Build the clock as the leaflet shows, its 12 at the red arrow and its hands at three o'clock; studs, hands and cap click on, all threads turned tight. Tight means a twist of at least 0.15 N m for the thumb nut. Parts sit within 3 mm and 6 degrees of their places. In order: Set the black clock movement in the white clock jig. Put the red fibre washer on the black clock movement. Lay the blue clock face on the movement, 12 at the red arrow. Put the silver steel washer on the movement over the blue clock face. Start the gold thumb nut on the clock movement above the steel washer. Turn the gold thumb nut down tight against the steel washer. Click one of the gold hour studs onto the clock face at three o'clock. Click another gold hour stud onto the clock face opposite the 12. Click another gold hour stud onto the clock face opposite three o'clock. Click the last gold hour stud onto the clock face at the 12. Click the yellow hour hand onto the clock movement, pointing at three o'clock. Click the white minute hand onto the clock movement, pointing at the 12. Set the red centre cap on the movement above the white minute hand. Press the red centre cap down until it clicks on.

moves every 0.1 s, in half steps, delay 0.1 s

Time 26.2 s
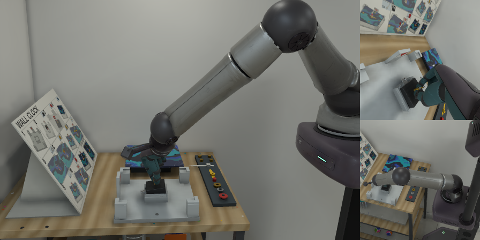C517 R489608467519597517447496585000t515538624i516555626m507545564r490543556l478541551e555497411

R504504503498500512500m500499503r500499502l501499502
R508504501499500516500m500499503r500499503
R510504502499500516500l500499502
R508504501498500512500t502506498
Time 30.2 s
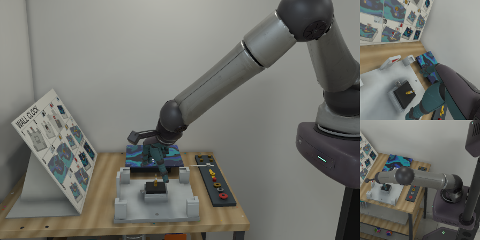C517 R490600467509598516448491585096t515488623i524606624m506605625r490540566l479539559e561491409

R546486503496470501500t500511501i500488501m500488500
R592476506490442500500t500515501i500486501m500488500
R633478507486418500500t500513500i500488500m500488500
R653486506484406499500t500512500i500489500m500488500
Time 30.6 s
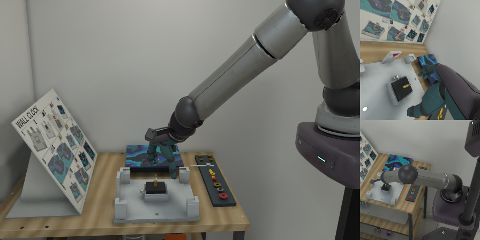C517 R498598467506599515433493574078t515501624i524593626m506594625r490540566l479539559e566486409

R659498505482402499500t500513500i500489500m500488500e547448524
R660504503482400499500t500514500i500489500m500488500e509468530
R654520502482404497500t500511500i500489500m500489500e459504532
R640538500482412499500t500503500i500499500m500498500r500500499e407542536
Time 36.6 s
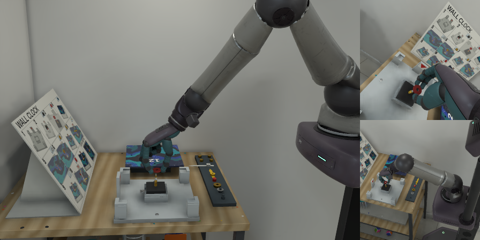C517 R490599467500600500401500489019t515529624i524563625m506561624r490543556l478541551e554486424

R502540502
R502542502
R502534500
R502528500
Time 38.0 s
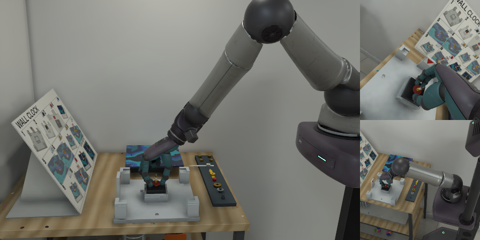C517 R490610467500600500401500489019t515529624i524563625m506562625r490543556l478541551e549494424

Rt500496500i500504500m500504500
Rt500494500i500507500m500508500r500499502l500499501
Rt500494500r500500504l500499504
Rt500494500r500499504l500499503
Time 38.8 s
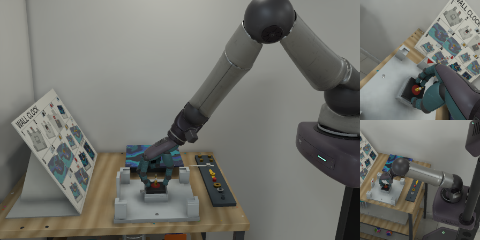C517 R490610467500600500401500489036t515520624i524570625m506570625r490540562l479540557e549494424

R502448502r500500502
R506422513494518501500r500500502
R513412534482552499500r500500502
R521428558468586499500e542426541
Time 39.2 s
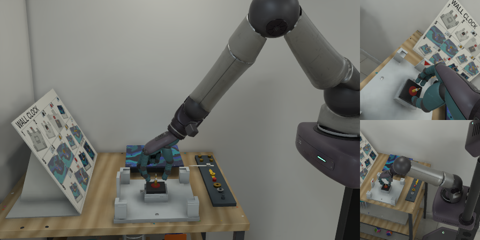C517 R490604467500600499400500490033t515523624i524571625m507571625r490540565l478540559e552489424

R527452575458610499500e529440549
R531474584451622500500e518454553
R533490586449626502500
R537496587451626504500
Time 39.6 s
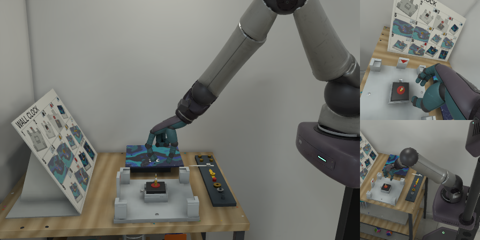C517 R493594477495598480410504543033t515523624i524571625m507571625r490540566l478540559e558478431

R537500585450622506500
R537502585450618508500e513462599
R538502583450612510500
R535502574456600509500
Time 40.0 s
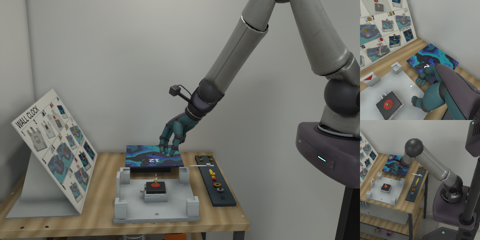C517 R498594490471589464457522588033t515523624i524571625m507571625r490540566l478540559e560472445

R531502563462582508500
R524500552469566507500
R521500548472556508500
R522498552469558507500e552490634
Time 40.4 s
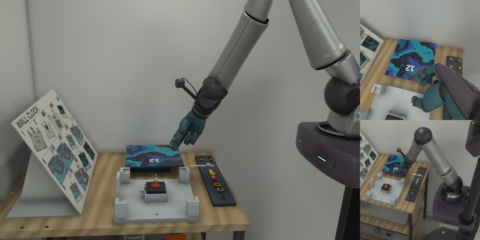C517 R502594500450579465498540592033t515523624i524571625m507571625r490540566l478540559e565467466

R529500559462566508500
R532500568456572509500e564506634
R535502572452574509500e571514631
R535506576450570508500e577524629
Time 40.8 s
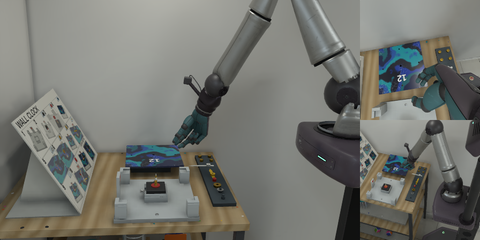C517 R505594511434569472530559575033t515523624i524571625m507571625r490540566l478540559e573465487

R533508576448568506500e581532628
R531516576451564504500e578544622
R531528574451560502500e569552612
R529550563458550499500e545564598
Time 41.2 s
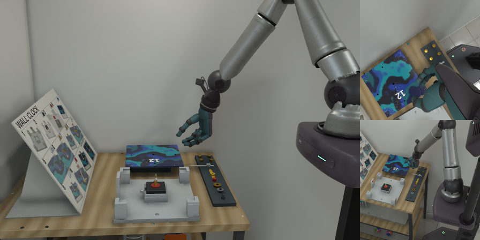C517 R510595523422560483551577539033t515523624i524571625m507571625r490540566l478540559e585470507

R523572550466540499500e519570586
R513574530478526499500
R508560515
R505536505
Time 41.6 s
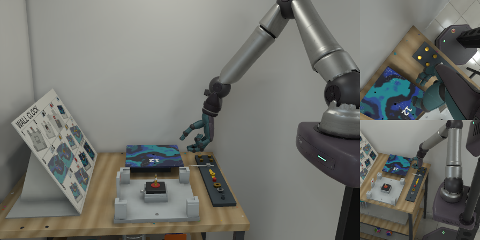C517 R513604533419558490557582509033t515523624i524571625m507571625r490540566l478540559e590480522

R504518501
hold
hold
hold
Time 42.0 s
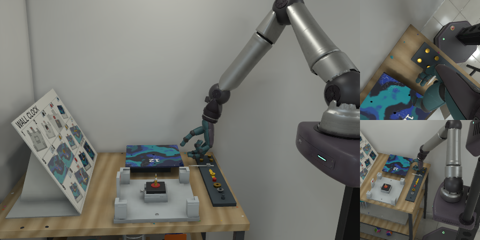C517 R514609534419558491558582506033t515523624i524571625m507571625r490540566l478540559e589484524

hold
hold
hold
R501496496
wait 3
R490514498499498504500t500502500i500497500m500498500
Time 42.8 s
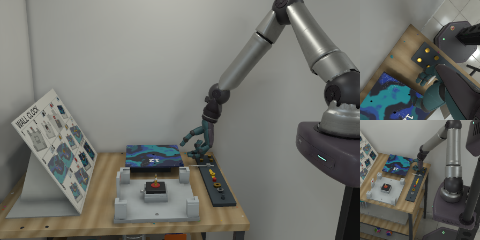C517 R514609533419558491558582506033t515523624i524571625m507571625r490540566l478540559e588484524

R478526499499496506500t500503500i500498500m500499500
R468532497498496512500t501507498i499496499m500497499r500501498l501500499
R466530497499496516500t500502500i500499500m500499500r500501500l501499500
R464520496499498520500t500505499i499497499m500498499r500500499l500500499
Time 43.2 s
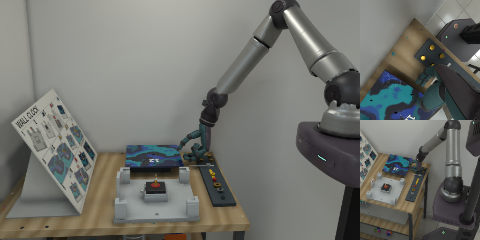C517 R510613533417555489554584507026t516528624i524567625m507569624r490540565l479540559e587487526

R464512494498498524500t500498501i500501501m500501501r500500501l500500501
R464508494496500526500t500504500i500498500m500498500r500500499l500500499
R467506493496500526500t500499500i500501500m500500501r500500501l500500501
R478502497t500498500
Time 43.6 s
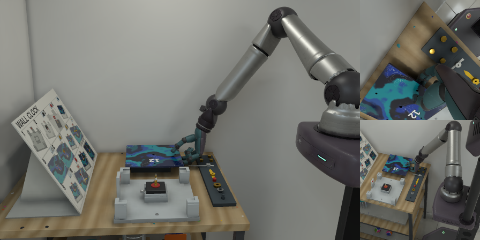C517 R504615532412545488545589506025t515528624i523567625m507568625r490540565l479539559e588494531

R488500498i500501500
hold
hold
hold
Rt500504500i500496500m500495500
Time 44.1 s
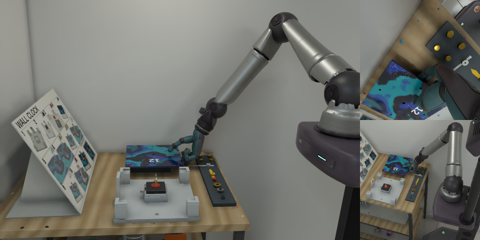C517 R501615532409538487538592505026t515526624i523567625m507568625r490540566l478539560e590498534

hold
Ri500496500m500495500
Rt500503500i500496500m500495500
Rt500503500i500496500m500495500
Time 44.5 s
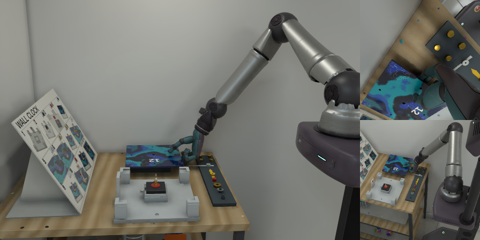C517 R501615532408538487538592505018t515530624i523564625m507563625r490540566l478539560e590498534

Ri500496500m500495500
Rt500503500i500495500m500495500
Rt499503500i500495500m500495500
Rt499503500i500495500m500494500
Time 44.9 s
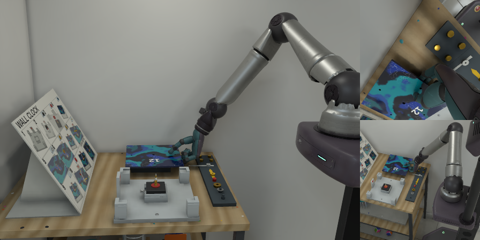C517 R501615532408538487538592505009t516533624i524558625m507557626r490540566l478539560e590498534

Rt500503500i500495500m500500499
Rt500504500i500495500
Rt501509497i499496498m499493497r500500499
Rt504529487i496486493m498483492r500500497l501500498
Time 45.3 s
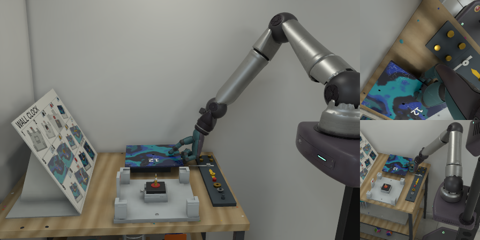C517 R501615532408538487538592505005t515535625i524554626m507556625r490540566l478539560e590498534

Rt507544472i494477487m498476486
R502498498500500502500t508546468i494476486m497475483r500500497l501500497
R504492499498500510500t508546469i495475486m495474483r500500497
R505486497497500520500r500500497l501500497
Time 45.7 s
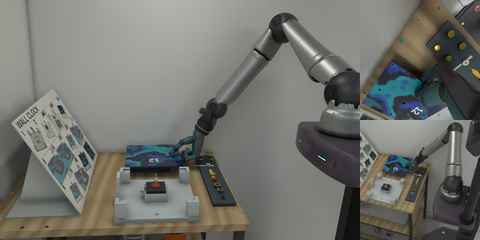C517 R501615532408538487537593505000t515539623i523553625m507553625r490540563l479539558e590498535

R506480499498500528500t508544470m497473482r500500497
R506476499497500532500r500500497l500500498
R504476499497500534500t508545469l500500498
R502474498495500534500m497475483r500501497l500500498
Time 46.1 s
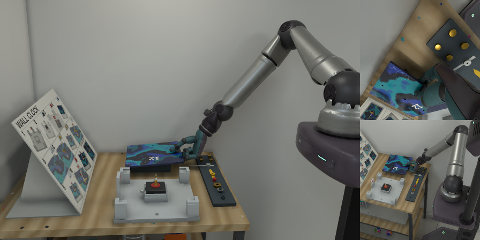C517 R501612532404523487523597503000t515538623i523552625m506552625r490540559l479539554e600504540

R500474498495500534500
R500472500495500532500t507547468m497477484l500501498
R500460500498500524500
R501446496500502514500i495477487m497478485r499501499
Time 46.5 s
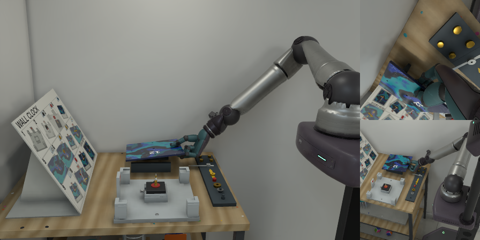C517 R501607532401506486506600500000t516537624i523552625m506550624r491541557l479540552e615517545

R502438476501510506500
R504442450500520502500r499502499l500501499e433380461
R503456413498536502500e363352432
R504470385498552502500e314364408
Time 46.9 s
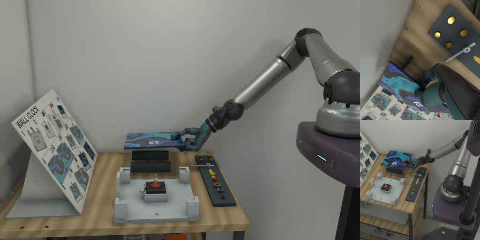C517 R501598528400502493502600500000t516537624i523552625m507551624r490542556l478541551e615510544

R505482367500564502500
R505492363502570500500
R505498363504570499500
R501500363502570498500
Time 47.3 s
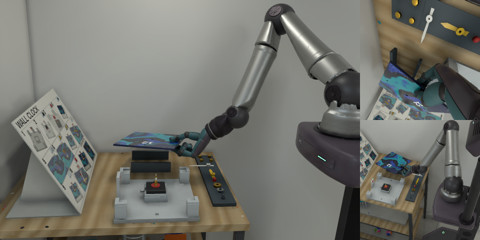C517 R501595508404501526501600498000t516537624i523552625m507551624r490543556l478541551e584492528

R496500360502570498500
R492502359502570498500
R487502360500570498500
R483502362500570500500
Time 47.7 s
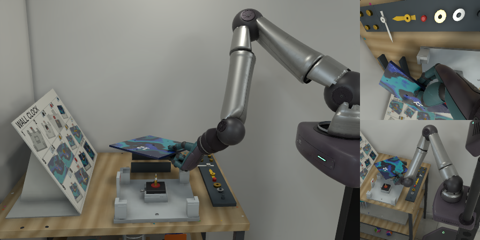C517 R500595488421502561501600499000t516537624i523552625m507550624r490543556l478541551e556498511

R477500365500570500500
R474500368500570500500
R469500376500570500500
R470502384500568500500e444566364
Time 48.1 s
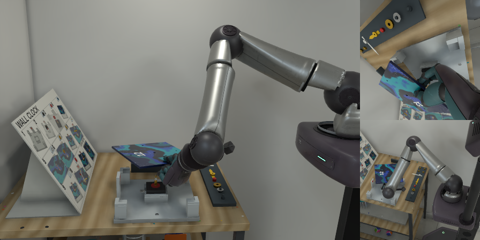C517 R497595467450502587501600498000t516537624i523552625m507551624r490543556l478541551e538510490

R470510396500564500500e459550360
R473516411500556500500e473538364
R481516440500538502500e485524401
R489512470t505547468i495478488
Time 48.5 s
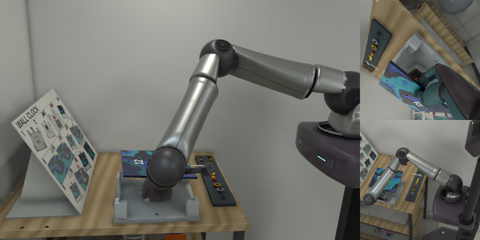C517 R493598451483502599501600498000t516537624i523552625m507551624r490543556l478541551e530519469

hold
hold
hold
hold
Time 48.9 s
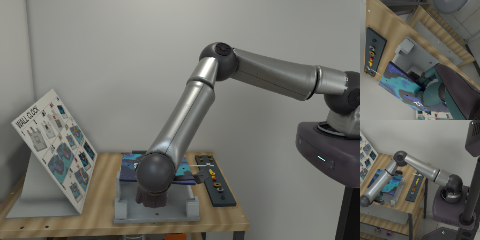C517 R492599449489502599500600498000t515537624i523552625m507551624r490543556l478541551e529520462

hold
hold
R501500504
hold
R501500504502500498500
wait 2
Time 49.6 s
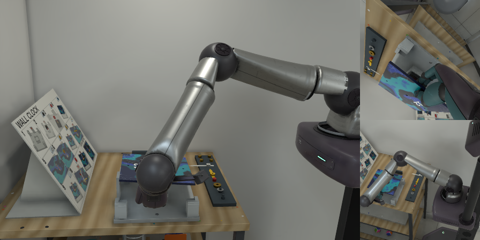C517 R492599449489502599500600498000t515537624i523552625m507551624r490543556l478541551e529521462

hold
R504510501507502493500
R504522501512502488500e496526463
R504534501512502488500e499522457
R502536500507500491500e500518464
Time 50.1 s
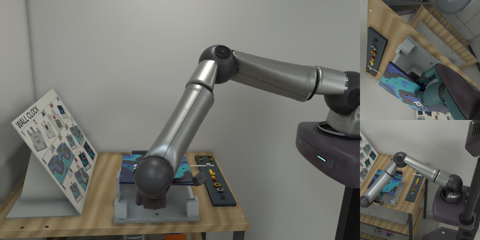C517 R492600449489499599504600501000t515537624i523552625m507551624r490543556l478541551e529523460

R502534500501500496500e497520477
R502530500499500496500
R504524501497500495500
R504516501497500495500
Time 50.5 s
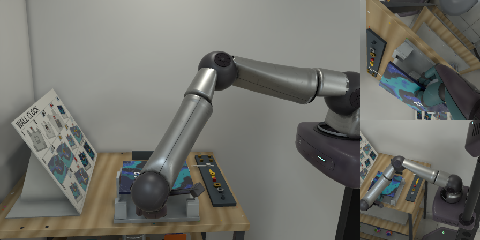C517 R492606449489498599508600503000t515537624i523552625m507551624r490543556l478541551e529526456

R502510500496500497500
R502506502
R500506502498500500500
R498504502498500500500
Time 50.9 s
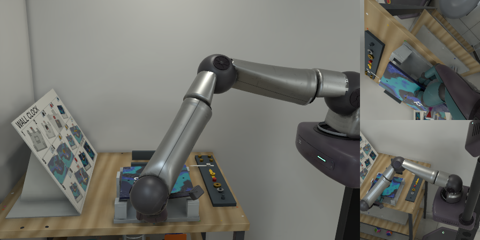C517 R493609449489500599510599501000t515537624i523552625m507551624r490543556l478541551e528527456

R498504502495500503500
R500504502493500505500
R501502504489500504500t505547467i495479489m497478486
R503500505488500502500
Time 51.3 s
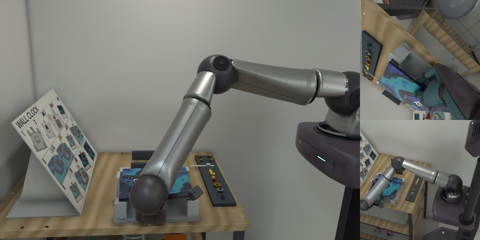C517 R492610449489502599509600499000t515537624i523552625m507551624r490543556l478541551e528527456

R503502505484500499500
R503504505482500497500
R502506502478500497500
R504504503478500499500
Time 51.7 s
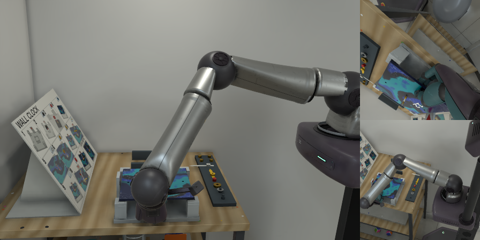C517 R492611449489509599509599492000t515537623i523552625m506551624r490543556l478541551e529525460

R502502502482500499500
R502500502t505546469i495477488m497476484
hold
hold
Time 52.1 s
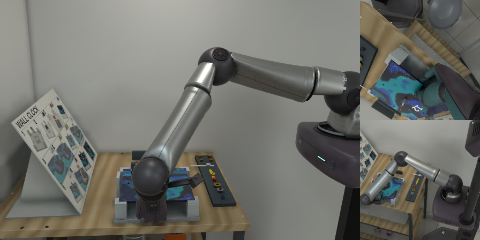C517 R492612449490520597510598481000t515538623i523553625m506551625r490543556l478541551e529524465

R501496504495502507500t502538478i496483491m498481488
R501492506488502514500t500514495i499494498m499493497
R501490506476502512500t500499500i499501500m500501500
R502488500465502505500t500497500i499503500m500503500
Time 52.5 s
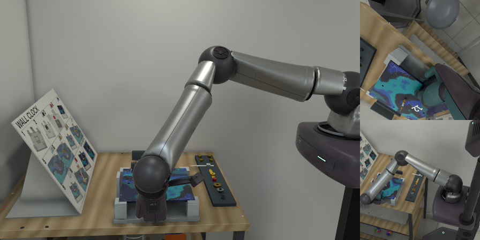C517 R492612449490523597507597478000t515537623i525553625m506552625r490543556l478541551e529522467

R502488484462502500500t500495499i499505499m500504499
R506488464464500496500t500486500i500516500m500516499r500498504l500499504
R506484446468500497500t500488500i500517499m500518498r500499504l500499503
R507476440474500498500t500493501i500511500m500513499r500498507l501498506
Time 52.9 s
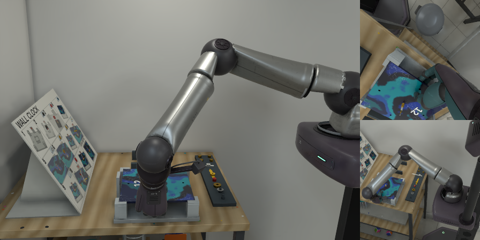C517 R492611447490540591505591460013t515531623i523560625m506559625r490542557l478541551e531518475

R509454445482500499500i500502500m500503500l500500503
R508436451490500498500m500498501r500500504l500500503
R507444467m500497501r500500502l500500502e503482492
R505466483i500499500r500500502
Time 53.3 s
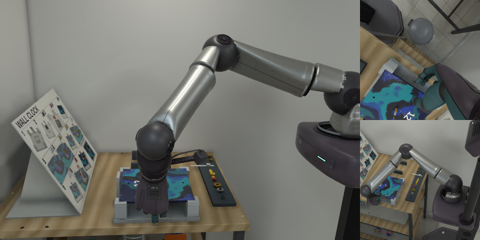C517 R494606437490551585506586449031t515524624i523570625m506571625r490540563l478540557e532515476

hold
Rr500500502l501500501
hold
Rl501500501
Rt500499501i500502501m500499500
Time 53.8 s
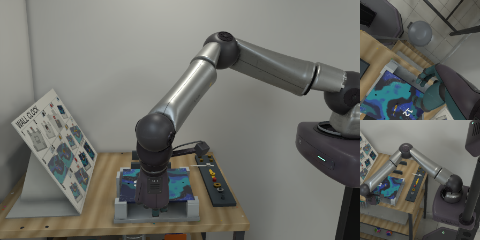C517 R494601435490551585506586449030t515524624i523569625m506569625r490541566l479540559e532514475

Rt500492502i499511503m499493496
Rt500479502i496524502m499478477
Rt500470499i494530498m499476461
Rt500472497i494525496m502486460
Ri495514496m501497475
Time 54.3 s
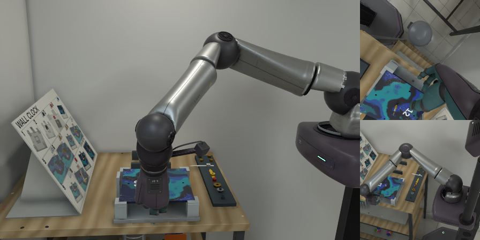C517 R494602435490551585506586449049t515506626i520592628m505548603r490541566l479539559e532514475

Rm500499489
Rm500499494
hold
R504496503502496498500t501504501i500490502
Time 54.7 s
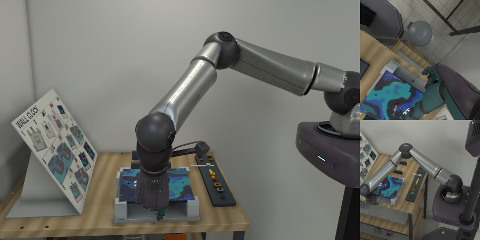C517 R494602435490551585506586449071t515488623i515606624m506544577r490541566l479539559e532514475

R516486513516472486500t501511501i500482498
R531478523533446473500t501514501i500484497
R545478533548424463500t500512497i500487488
R551484538555414458500t500510492i501488485
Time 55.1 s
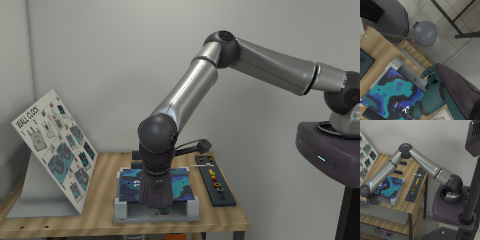C517 R495600436483546587517588457053t516498625i515589623m506544575r490541566l479539559e532513473

R554490543558408454500t500512484i501489487
R554496545558408452500t500510485i501490493
R553498547560408453500t501512490i501495499e502488474
R553498549560408453500t501511496i501495500e503488478
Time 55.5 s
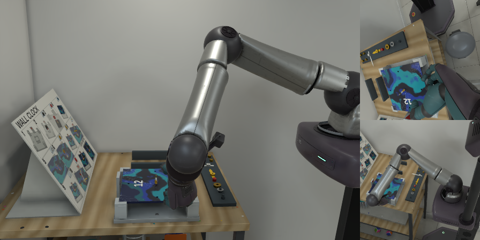C517 R502597442448528581550586503031t516514611i516575607m506544575r490541566l479539559e532510467

R551498550558408452500t500507499i501494498m500500499r500500499
R550498552558408452500t500501499i500498500m501500500
R549498552558408454500t500500499m501500500
R549496552558408454500t500501499m500500501
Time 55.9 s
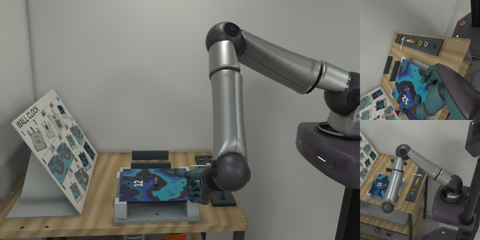C517 R509597449418523553554562557018t516523607i517568606m506544574r490541566l479539559e533507464

R547496552558408454500i500497499m499500500
R547494552560408453500t501512497i502488495m500500497r500500498l500500498
R545494552560408453500t501501500i500501500m500500499r500500501l500499500
R543492551560408453500t500499501m500500501r500500501
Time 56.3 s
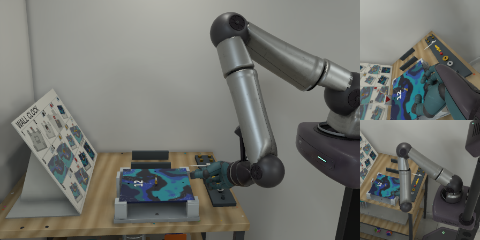C517 R516597456407535514524525594014t517526605i518565606m506544574r490541565l479540559e536501462

R541492549558408452500
R539490549558408452500m500500501l500500501
R537492546558408454500
R538492544558408454500
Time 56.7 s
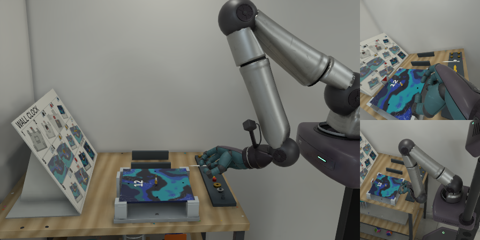C517 R522597463421559484474492596017t517525606i517570607m506544574r490540566l479539559e541492462

R538496542558406452500
R539500538558406452500
R539506538558406452500
R537514536558408454500
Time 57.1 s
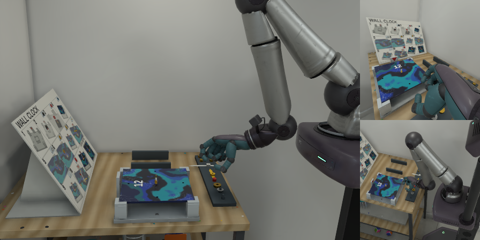C517 R529597469452583473426478564017t517525606i517570607m506544574r490540566l478539560e551478465

R535526536557410456500
R533542534553416458500
R528564527544430464500
R521580520533448473500
